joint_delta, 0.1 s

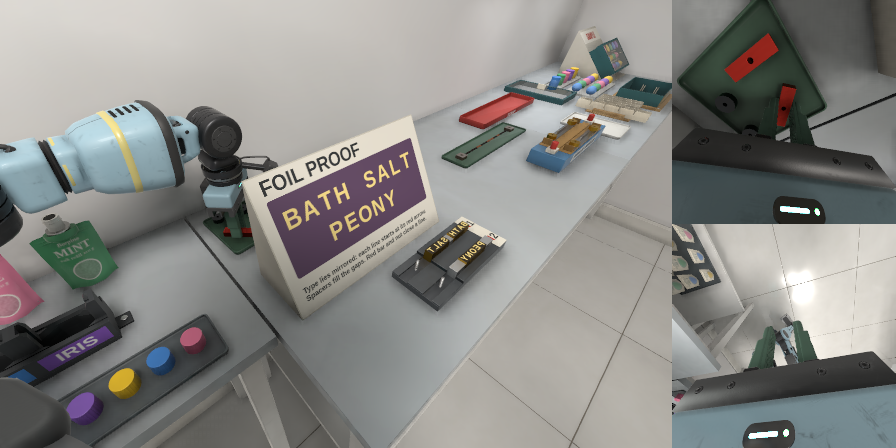R joints 115 82 -57 127 106 -110 78, 361 -383 984, 0 2 -100, -49 -87 -1, 26. L joints 120 52 -93 76 89 -86 -46, 595 394 822, -1 1 -100, -94 -33 0, 16. Torso joints 335. Base. Head 21 40. Camera 216 30 1244, 71 27 -65, 36 -93 0

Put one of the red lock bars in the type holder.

L505501503502501492501484
